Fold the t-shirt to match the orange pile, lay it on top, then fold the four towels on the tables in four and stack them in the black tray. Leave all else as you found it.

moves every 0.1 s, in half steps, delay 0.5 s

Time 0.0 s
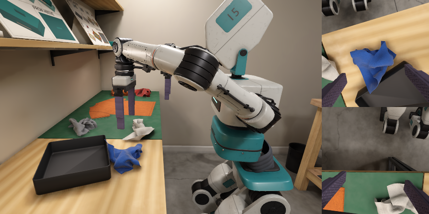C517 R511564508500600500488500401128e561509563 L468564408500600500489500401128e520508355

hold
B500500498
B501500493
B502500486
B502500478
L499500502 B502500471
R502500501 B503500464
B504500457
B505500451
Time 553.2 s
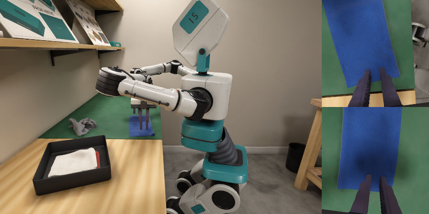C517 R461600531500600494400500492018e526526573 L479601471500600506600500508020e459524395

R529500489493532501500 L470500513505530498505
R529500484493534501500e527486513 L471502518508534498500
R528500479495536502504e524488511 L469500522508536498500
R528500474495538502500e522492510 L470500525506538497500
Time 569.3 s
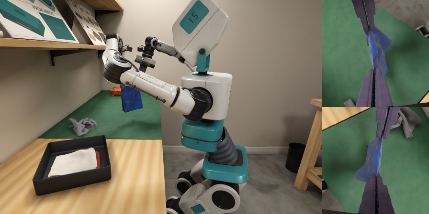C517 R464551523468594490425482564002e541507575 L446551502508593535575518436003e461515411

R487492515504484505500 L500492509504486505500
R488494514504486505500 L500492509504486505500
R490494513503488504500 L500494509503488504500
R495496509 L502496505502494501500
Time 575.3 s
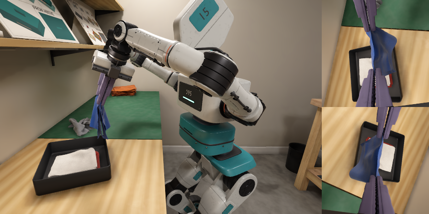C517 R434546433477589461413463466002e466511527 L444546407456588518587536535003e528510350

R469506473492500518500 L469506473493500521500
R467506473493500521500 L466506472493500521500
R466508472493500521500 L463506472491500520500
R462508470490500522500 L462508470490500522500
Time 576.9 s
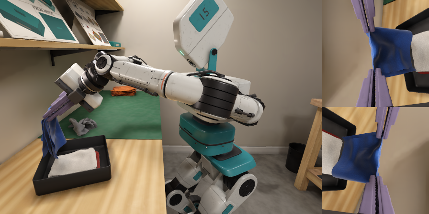C517 R398552407441561448440423477002e460519515 L407552381420560506560577522003e528522343

R463510484496500511500 L464510482497500510500
R479512488498500508500 L478512490498498508500
R490514497 L491516495
R500522500 L500522500
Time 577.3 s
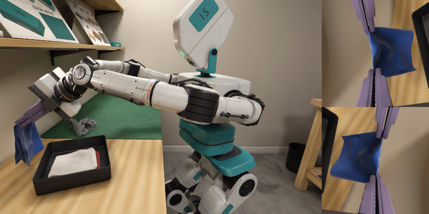C517 R383553399436556447446419479002e459524503 L392554373416555504554582521003e521527348

R502530501 L503528502
R504534500 L505534503499500497500
R505534503499500497500 L506534501500502496500
R507530504500500496500 L506530501502502497500
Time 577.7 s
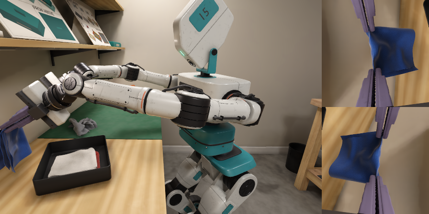C517 R376556395433551445451415481002e458528497 L386556370413549503549585519003e517531351

R509526505503500495500 L508526502502500497500
R513522505504500493500e501494503 L513524505503500495500
R515520506502500492500 L517520507502500492500
R519516506502500492500 L519518506503500490500
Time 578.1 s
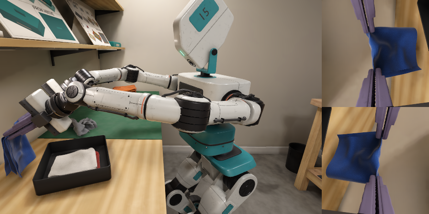C517 R377562395433550445451415481002e458531498 L386562371414550502550585519003e517533350

R523518508505500491500 L523516508503500490500
R525514509505500491500 L525514509502500492500
R525512509502500492500 L525512509502500492500
R525512509501500494500 L524512511503500495500
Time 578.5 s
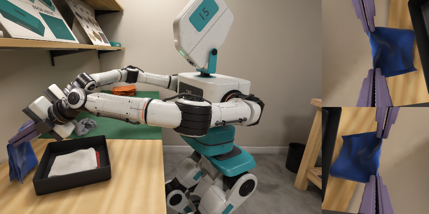C517 R379568396436554446447418480002e457532499 L389568371415553504553583520003e518535349

R525512509503500495500 L525510509503500495500
R522510510503500495500 L523508508503500495500
R518506508503500495500 L518506508503500495500
R511504504 L511504504
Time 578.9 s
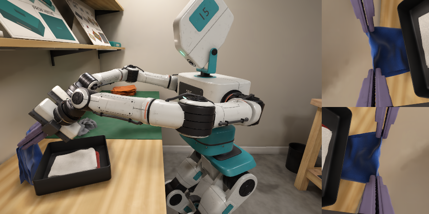C517 R384571398439560448442421478002e457531501 L394572373419558505558579522003e520535347

hold
hold
R500500500
hold
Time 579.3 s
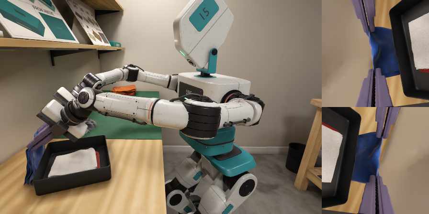C517 R389574400442563449439424477002e457530504 L399574375421561506561576523003e522534345

R502500501 L502500501
R510504503499500497500 L509504505499500497500
R517508507501500494500 L517508507501500494500
R525510509502500492500 L524512511502500492500
R529512509504500493500 L528514511503500490500e511490492
R532516513505500491500 L531516510503500490500
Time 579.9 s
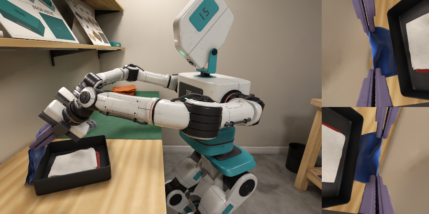C517 R390574401442563449438425477002e457530505 L400574375422562506562575524003e523534344

R533518514504498489500 L534518512504500489500
R536520513504498489500 L538520514504500489500
R538522514505500487500 L537520516505500487500
R542522515505500487500 L540522515505500487500
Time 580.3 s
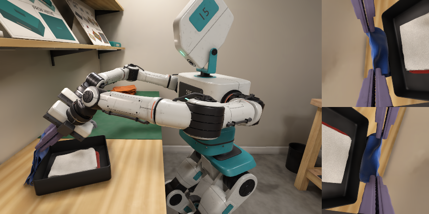C517 R394576402445566449435428476002e457530506 L404576377425565507565572524003e523534343

R541522516505500487500 L540524515505502487500
R541524516505500487500 L541524516504502489500
R542526515504500489500 L543526517504500489500
R541528516503500490500 L542528515504500489500
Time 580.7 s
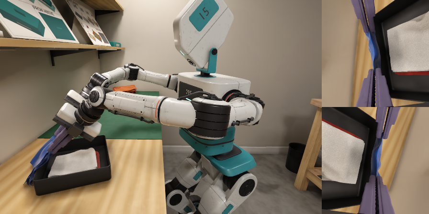C517 R402580405451572451430434473002e457529509 L411580380430571508570566527003e526533341

R541528516503500490500 L541528516504500489500
R540528515503500490500 L540528515503500490500
R536526513505500491500 L536526513503500490500
R530524512505500491500 L530524512505500491500
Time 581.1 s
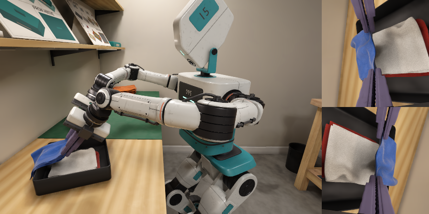C517 R410584408457577454425441471002e457529512 L419584383436576511575560528003e528533339

R526522510502500492500 L526522510504500493500
R523520508502500492500e502500505 L523520508501500494500e507496495
R519518506e501498503 L520518509501500494500
R518516505502498497500 L517516507503500495500
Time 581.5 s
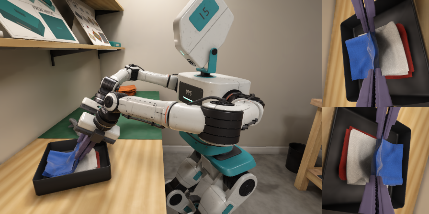C517 R420591412463582456420448470002e457531515 L429591387442581513580552530003e531534337

R513514505503498495500 L513514505503500495500
R509512505 L510512503
R508510502501500498500 L508510502
R505506503 L504506500501500498500
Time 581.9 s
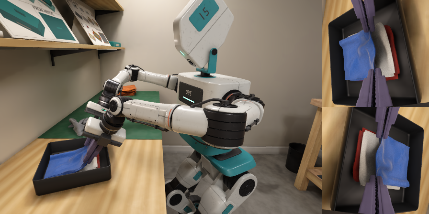C517 R425595414467585458417453469002e457531517 L435596389446583515582548531003e532535336

hold
R500500500
hold
R500500500500500500514 L500500500500500500513
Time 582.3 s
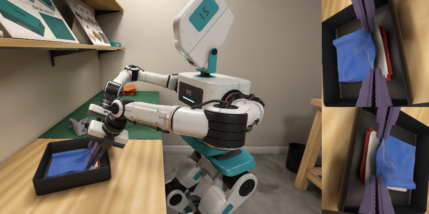C517 R428598415470586459417455468002e457532517 L437598390449584516584545532003e533535335

hold
hold
hold
hold
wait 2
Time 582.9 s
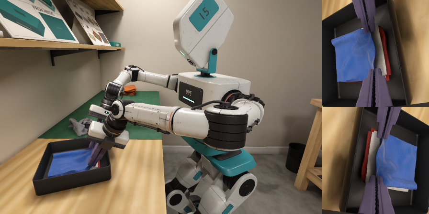C517 R428599415470586459417455468002e457532517 L438599390449585517584544532003e533535335

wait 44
R502498501 L502496501
R503494502 L503494499
R503492502 L503492499
R503490502 L504492500
R504490505 L505490498
